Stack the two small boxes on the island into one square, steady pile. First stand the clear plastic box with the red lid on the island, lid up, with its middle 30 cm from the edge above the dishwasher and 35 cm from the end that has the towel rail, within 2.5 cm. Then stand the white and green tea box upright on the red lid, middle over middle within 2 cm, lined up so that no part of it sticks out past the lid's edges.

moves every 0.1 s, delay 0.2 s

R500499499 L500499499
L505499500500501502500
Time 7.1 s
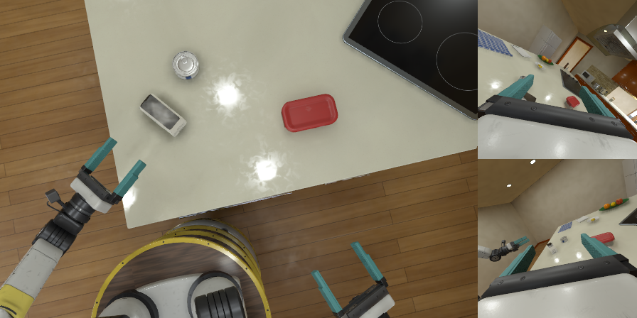C584 R559712215448507585583525549110e528683105 L434724279560507580575459448110e397651170

L513499503499502505500
R499500498 L522499505497504509500
L528499507497506512500
L533500508497507514500
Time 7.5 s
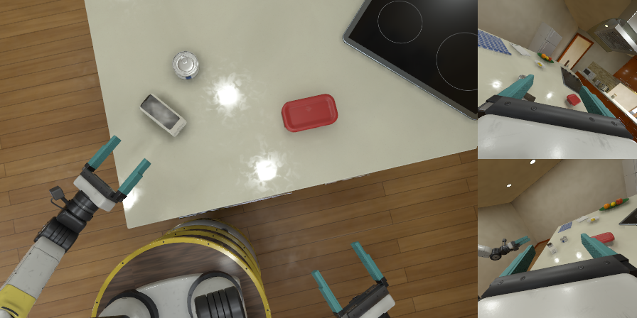C584 R559712215448507585583525549110e528683105 L440724280562513577576463446110e399650168

L536501509497508515500
L537501509497509515500
L537503509497509515500
L536504509497510515500
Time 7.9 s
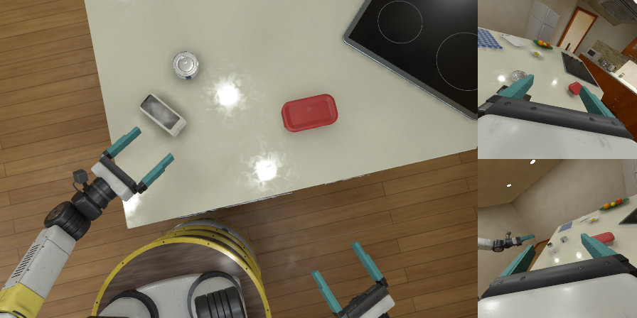C584 R559712215448507585583525549110e528683105 L453724284566529570576476439110e400650168

L536505509497510515500
L535506509498510515500
L535506509499510515500
L538507509499511513500
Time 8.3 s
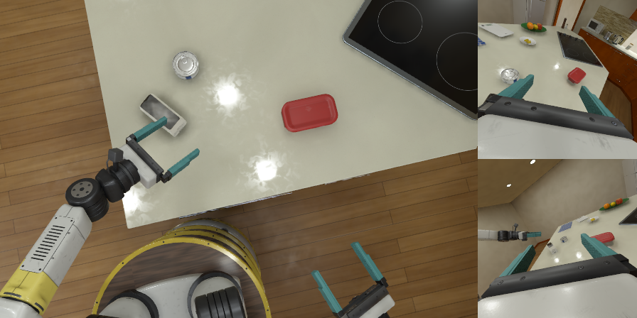C584 R559712215448507585584525549110e528683105 L471727290566549557569491428110e405651177

L543508510499511510500
L546511512499511506500
L548512513500510503500
L549513513500509501500
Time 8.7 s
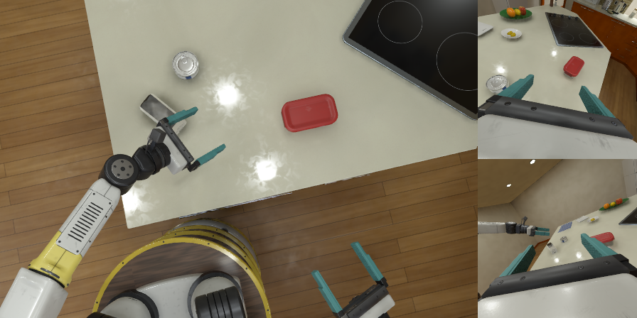C584 R559712215448507585584525549110e528683105 L488730294566559546558499419110e411653187

L549514512500508499500
L548516512501508499500
L547518512501509499500
L546520512500509499500
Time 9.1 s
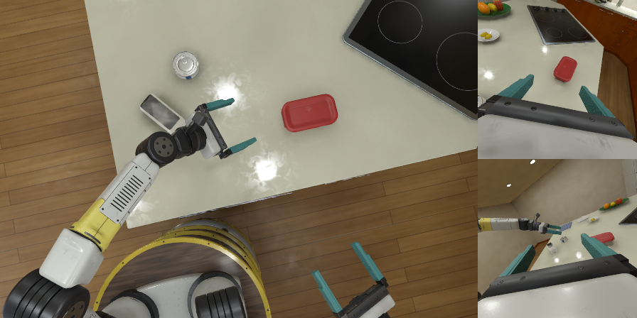C584 R559712215448507585584525549110e528683105 L512738302571561536545500411110e424663206

R499499499 L544523512500508500500
L543526511501508500500
L542529510501508499500
L536530509500508499500
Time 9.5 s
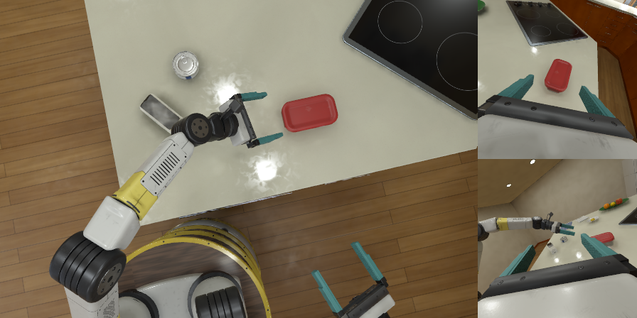C584 R559712215448507585584525549110e528683105 L530747307574561527534500406110e433672217

L530529507500506499500
L522525505501504499500
L515520502501503499500
L508514501
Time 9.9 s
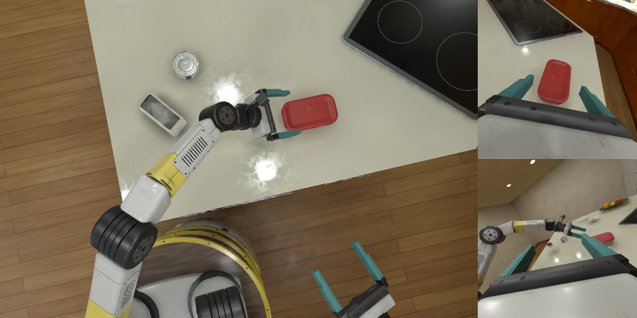C584 R560712215448507585583525549110e528683105 L546762311577561518523500403110e446690230

L504508500
L502503500
L500501499500500500500
hold
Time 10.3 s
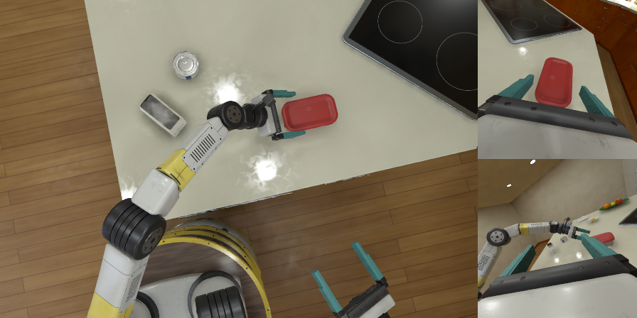C584 R559712215448507585583525549110e528683105 L549766312578560517522500402110e448694232

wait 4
L499498498
L498498497
hold
L499498499
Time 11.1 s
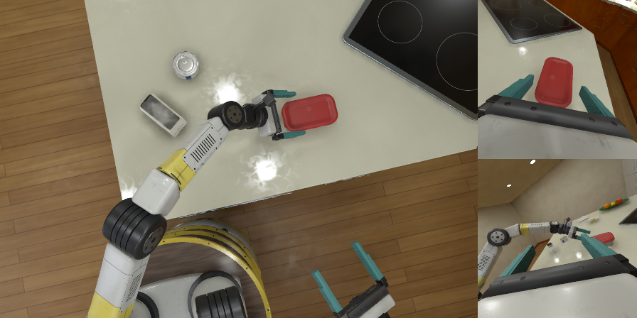C584 R559712215448507585583525549110e528683105 L549766312578560517522500402110e448694232

hold
L501501499
L506508501
L513515502
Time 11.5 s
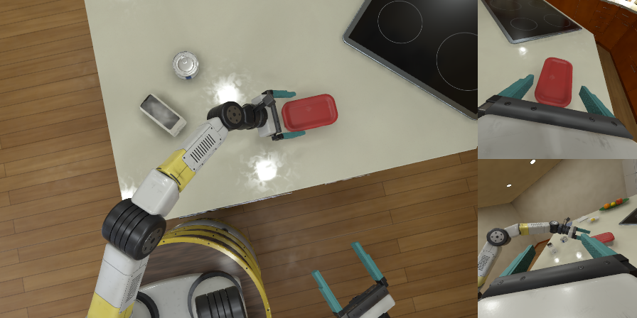C584 R559712215448507585583525549110e528683105 L549766311578560517522500402110e448694232

L518520503
L519521503501500500497
L517519503
L514516503
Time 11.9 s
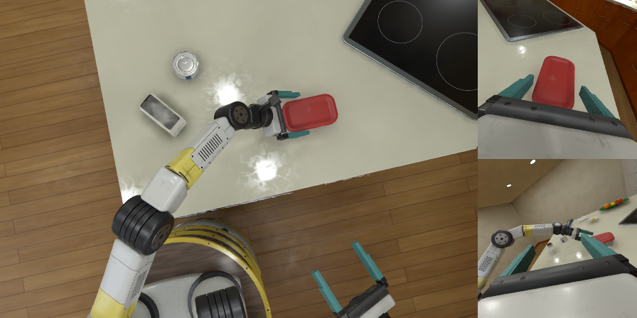C584 R560712215448507585583525549110e528683105 L555774313578560517522500402110e454703235

L510511501
L506506500500500500497
L502502499
L500500499500500500497
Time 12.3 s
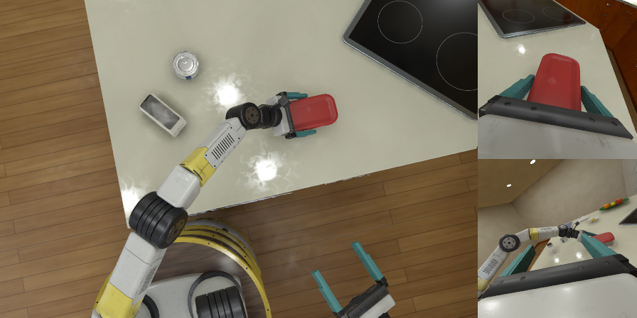C584 R559712215448507585583525549110e528683105 L561780314578560517522500402107e458709236

hold
L499499499500500500497
hold
L499499499500500500497
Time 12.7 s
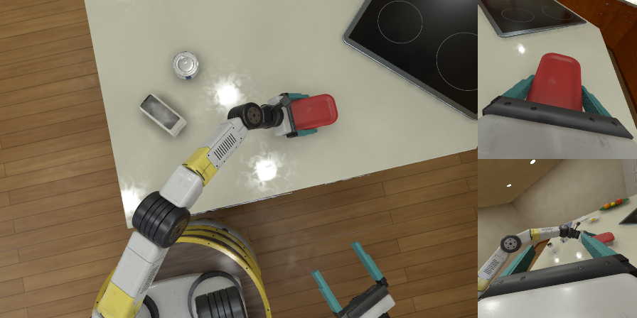C584 R559712215448507585583525549110e528683105 L561781315578561517522500402101e459710236

hold
hold
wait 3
L499493498
L499487498
